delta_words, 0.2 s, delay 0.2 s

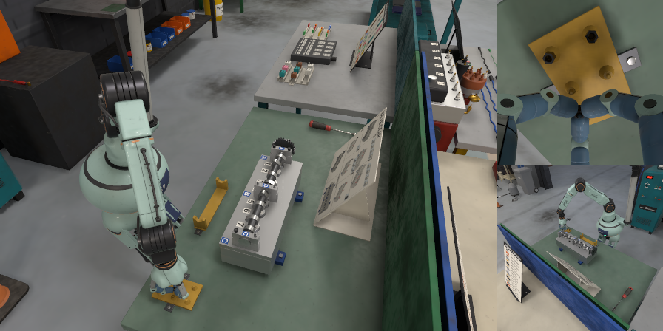R -229 904 490, 0 100 0, 97 0 26, 5, tips 0 -11 132, 9 5 132, -9 5 132. Base. Camera 945, -1 66 75, 100 2 0

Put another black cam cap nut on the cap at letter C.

R right 63 up 63 away 23 ccw 30 close 5t500505497i494496496m507496495
